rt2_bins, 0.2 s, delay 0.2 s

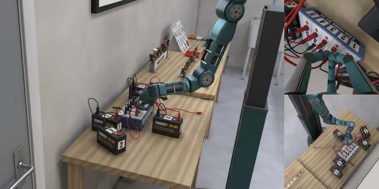R 466 46 108, 47 -32 -82, 9 94 -32, 4, tips 0 -14 152, -2 -1 147, -12 7 151. Base. Camera 20 1632 888, 25 -89 -39, -95 -30 6

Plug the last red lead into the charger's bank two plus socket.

0 128 128 132 128 128 128 255 128 128 128 129 128 129 127 128 129 128 128 128
